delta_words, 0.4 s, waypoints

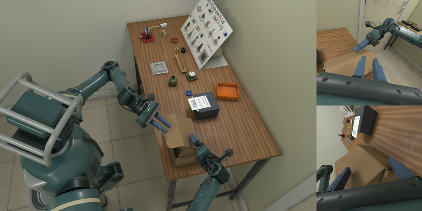R 180 960 499, -19 53 83, 58 74 -34, 104. L 35 847 518, 78 46 -43, -48 0 -88, 20. Base. Camera 1867, 0 80 60, 100 0 0

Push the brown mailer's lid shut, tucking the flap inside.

R down 1 tipaway 0 L right 1 down 6 away 1 tipaway 0 B500500500
